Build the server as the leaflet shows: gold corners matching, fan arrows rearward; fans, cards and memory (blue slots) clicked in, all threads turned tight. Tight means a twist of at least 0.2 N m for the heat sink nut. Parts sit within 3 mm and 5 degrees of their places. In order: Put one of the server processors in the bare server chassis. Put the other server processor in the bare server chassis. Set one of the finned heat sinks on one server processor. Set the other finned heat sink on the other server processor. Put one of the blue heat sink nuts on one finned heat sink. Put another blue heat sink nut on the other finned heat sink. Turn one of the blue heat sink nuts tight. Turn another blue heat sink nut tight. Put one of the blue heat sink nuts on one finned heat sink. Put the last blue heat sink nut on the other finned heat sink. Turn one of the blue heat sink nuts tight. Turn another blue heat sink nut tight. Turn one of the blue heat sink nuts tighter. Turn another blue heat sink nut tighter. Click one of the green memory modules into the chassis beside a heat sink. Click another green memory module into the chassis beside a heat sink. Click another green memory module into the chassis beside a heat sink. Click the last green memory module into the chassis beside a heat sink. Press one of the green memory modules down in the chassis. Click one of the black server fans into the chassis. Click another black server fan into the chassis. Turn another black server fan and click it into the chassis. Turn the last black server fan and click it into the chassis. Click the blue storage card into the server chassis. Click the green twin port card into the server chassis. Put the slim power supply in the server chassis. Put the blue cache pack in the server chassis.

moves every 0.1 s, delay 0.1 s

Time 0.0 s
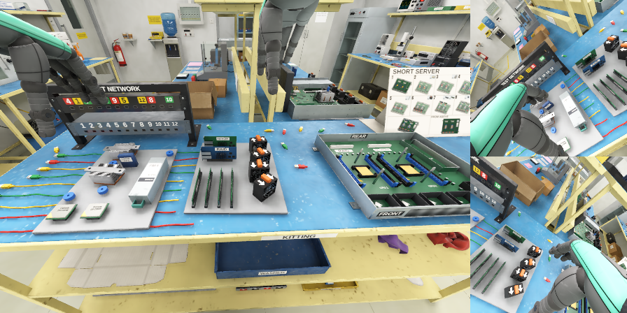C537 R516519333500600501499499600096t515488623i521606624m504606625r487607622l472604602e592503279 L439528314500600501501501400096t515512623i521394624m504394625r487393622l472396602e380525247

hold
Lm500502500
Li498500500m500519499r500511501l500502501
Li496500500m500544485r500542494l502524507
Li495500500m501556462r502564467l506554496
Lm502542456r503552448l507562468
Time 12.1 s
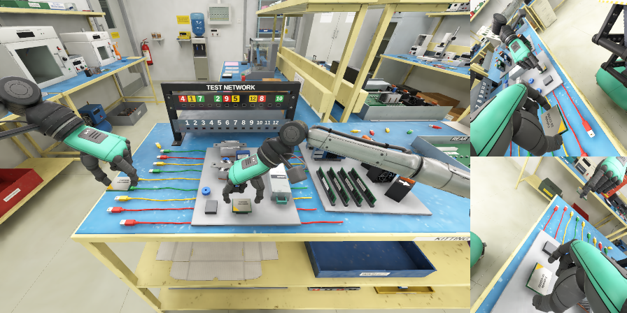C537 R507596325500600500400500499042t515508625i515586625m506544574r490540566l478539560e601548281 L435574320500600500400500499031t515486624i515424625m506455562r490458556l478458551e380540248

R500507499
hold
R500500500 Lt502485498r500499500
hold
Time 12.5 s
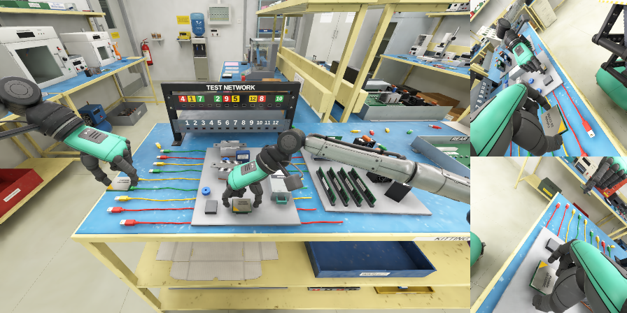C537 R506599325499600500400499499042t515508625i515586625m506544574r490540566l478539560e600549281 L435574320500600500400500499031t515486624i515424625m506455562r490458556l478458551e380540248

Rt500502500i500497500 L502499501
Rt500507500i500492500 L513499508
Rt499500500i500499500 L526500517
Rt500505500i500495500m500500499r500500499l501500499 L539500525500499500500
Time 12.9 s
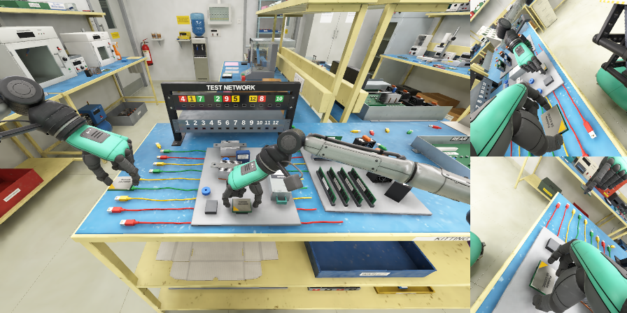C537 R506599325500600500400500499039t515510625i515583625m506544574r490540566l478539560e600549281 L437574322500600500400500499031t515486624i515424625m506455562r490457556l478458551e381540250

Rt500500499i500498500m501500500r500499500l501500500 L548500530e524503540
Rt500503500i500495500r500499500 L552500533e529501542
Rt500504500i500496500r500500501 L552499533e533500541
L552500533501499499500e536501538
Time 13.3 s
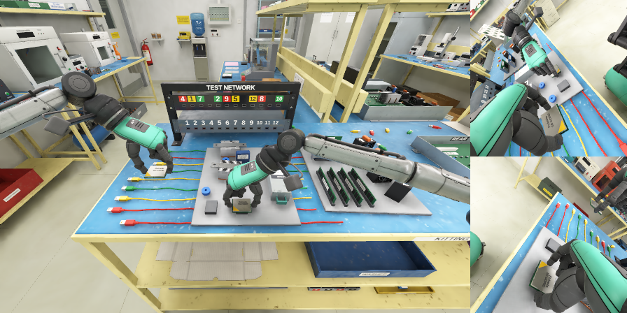C537 R506599325500600500400500499034t515513624i515579626m507544574r490540566l479539559e600549281 L455574333500600499400500499031t515486624i515424625m506455562r490457556l478458551e390542266

Rt500502500r500501500 L552499533502499499500e540499536
Rt501507499i501492499m499500498r500500498l500500499 L551500532e543498533
R500498500t501513498i502486498m500500497r500500497l500500497 L548499531e545497530
R500489500t501514498i502485497m500500497r500500497 L540500526501499500500e540497523
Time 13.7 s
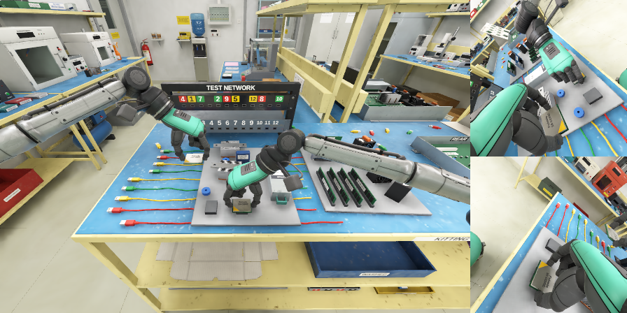C537 R506600325500600500400500499032t515514625i515578626m507544574r490540566l479539559e600550281 L476574347501600500400501498031t515486624i515424625m506455562r490457556l478458551e407542282

R501477501t500515498i501484497m500500497r500500497l501500497 L530500520
R506463508m500500497r500500497l501501498 L516499511
R514457517t501515498m500500497r500500497l501501498
R524462533m500500497r500500497l500500498 L500499500
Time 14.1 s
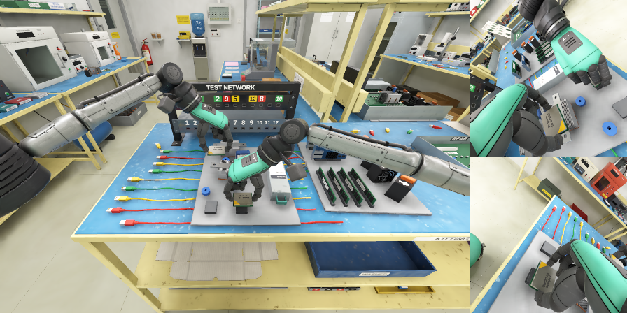C537 R507591326499600500400499499031t515515624i515576625m506544570r490540562l479539556e600547281 L489574355501600500400501497031t515486624i515424625m506455562r490457556l478458551e420540289

R533474544e494488506
R537481550m500500497r500501497l500500498e490489508
R537483549e486491510
R531486541t501516498m500500497r500501498l500501498e484493510
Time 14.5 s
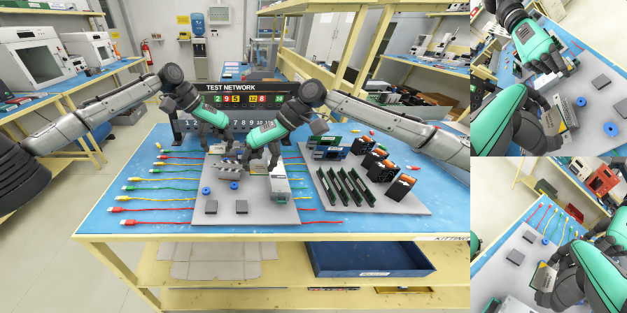C537 R520579343499600500400499499031t515514624i515576625m506544567r490540559l479540554e598541284 L490574356501600500400501497031t515486624i515424625m506455562r490457556l478458551e420540289

R523489531e485493509
R512494517m500501498r499501499l500501499
hold
hold
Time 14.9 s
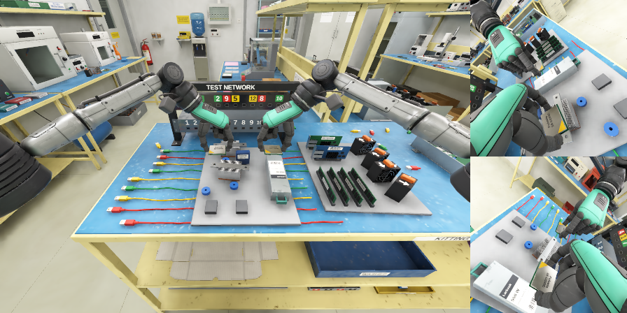C537 R530574356499600499400499499031t515514624i515576625m506544564r490541557l478541552e593539287 L490574356501600500400501497031t515486624i515424625m506455562r490457556l478458551e420540289

Rr500501499l500501499
hold
B500498500
B500494500
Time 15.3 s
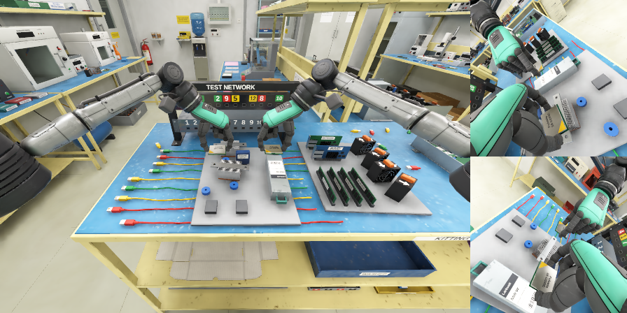C537 R530574356499600500400499499031t515514624i515576625m506545563r490542556l478542551e593539287 L490574356501600500400501497031t515486624i515424625m506455562r490457556l478458551e420540289

B500488501
B500483501
R503500499500500501500 B500479501
B500474500
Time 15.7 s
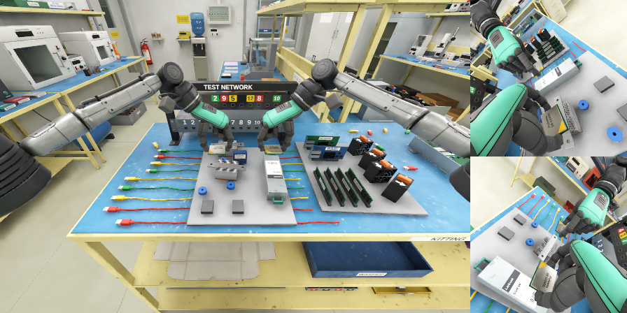C538 R530574356500600500400500499031t515514624i515576625m506545563r490542556l478542551e593539287 L490574356501600500400501497031t515486624i515424625m506455562r490457556l478458551e421540289

B500470501
B500465501
R501499500 B500461501
B500457501
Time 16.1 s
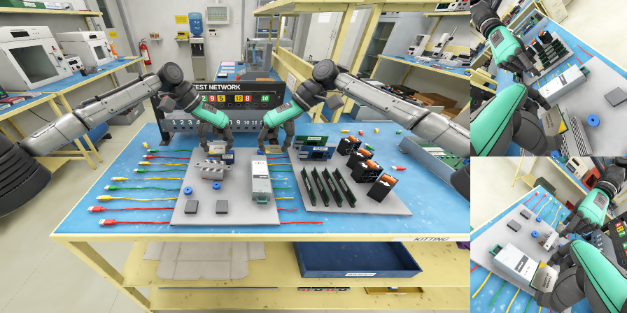C538 R530574356499600500400499499031t515514624i515576625m506545563r490542556l478542551e593539287 L490574356501600500400501497031t515486624i515424625m506455562r490457556l478458551e421540289

B500454502
B500450502
B501446502
B501442502
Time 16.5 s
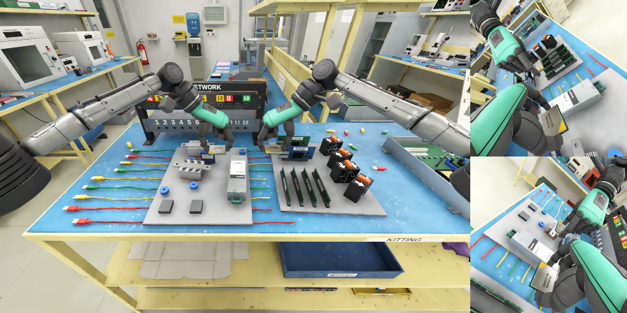C538 R530574356499600500400499499031t515514624i515576625m506545563r490542556l478542551e593539287 L490574356501600500400501497031t515486624i515424625m506455562r490457556l478458551e421540289

Lt500485498 B500440502
Rt500516498r500501500 B500437502
B500435502
B500433502
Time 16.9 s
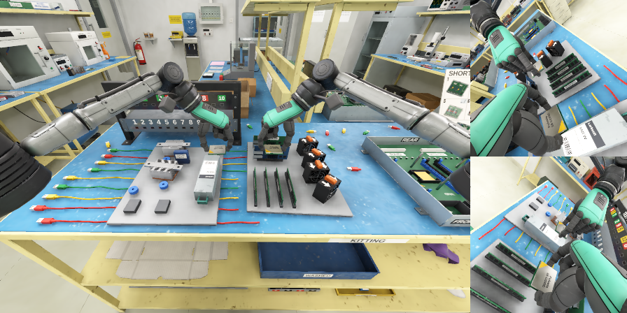C538 R530574356499600500400499499031t515514624i515576625m506545563r490542556l478542551e593539287 L490574356501600500400501497031t515486624i515424625m506455562r490457556l478458551e420540289

B500431502
B501429502
B501428502
B500428502
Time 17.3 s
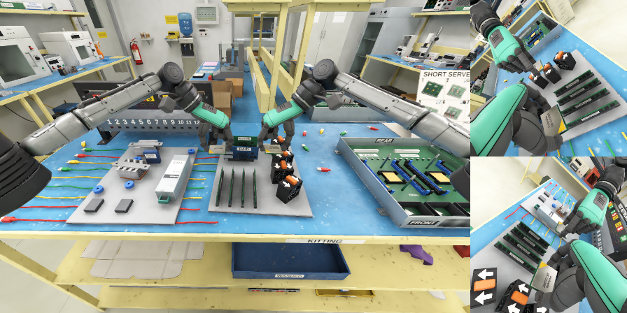C537 R530574356499600500400499499031t514515624i515576625m506545563r490543556l478542551e593539287 L490574356501600500400501497031t515486624i515424625m506455562r490457556l478458551e420540289

B500427503
B500427503
B501427502
B500428502
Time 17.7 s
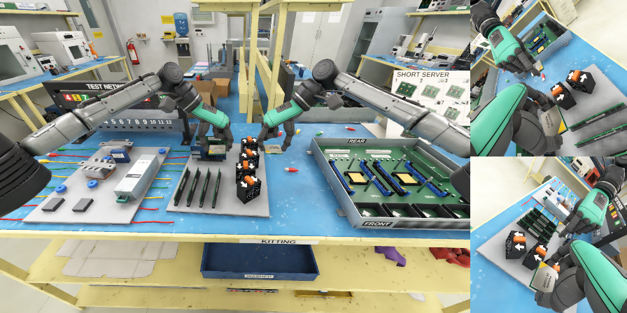C537 R530574356499600500400499499031t514515624i515576625m506545563r490543556l478542551e593539287 L490574356501600500400501497031t515486624i515424625m506455562r490457556l478458551e420540289

B500429502
B500430503
B501431502
B501432502
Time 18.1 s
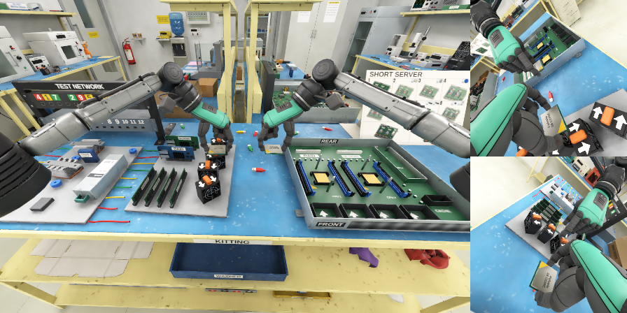C538 R530574356499600500400499499031t514515624i515576625m506545563r490543556l478542551e593539287 L490574356501600500400501497031t515486624i515424625m506455562r490457556l478458551e420540289

B500435502
B500437502
B500440502
B500443502
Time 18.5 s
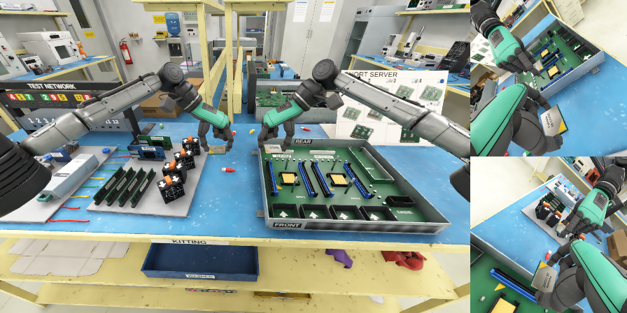C538 R530574356499600500400499499031t514515624i515576625m506545563r490543556l478542551e592539287 L489574356501600500400501497031t515486624i515424625m506455562r490457556l478458551e420540289

B500446502
B500449502
B501453502
B500457501
